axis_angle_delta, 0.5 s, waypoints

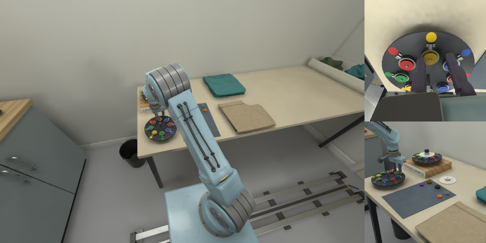R 593 191 65, 1 -1 -100, 25 -97 1, 32. Camera 16 168 638, 65 -15 -74, -23 -97 0

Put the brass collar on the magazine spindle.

position: 10.2 -16.2 -1.6; rotation: -0.10 0.77 0.63 0.5; gripper: 3.5
